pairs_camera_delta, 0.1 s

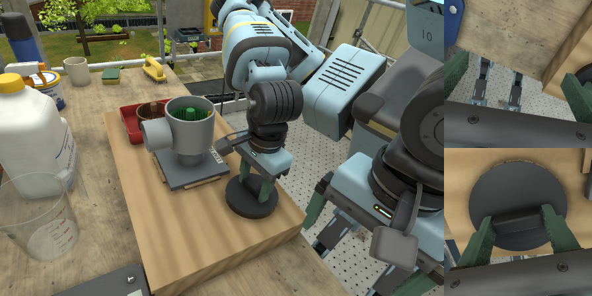R 69 83 560, -9 76 64, -57 -57 59, 55. L 162 132 324, -8 76 64, -64 -54 55, 110. Base. Camera 530, 8 -76 -65

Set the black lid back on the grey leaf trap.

R: position x=+0 y=+0 z=+0 rotation rx=+0.0 ry=+0.1 rz=+0.1 grip=-16 | base forward=+0 left=+0 turn_left=+0.0
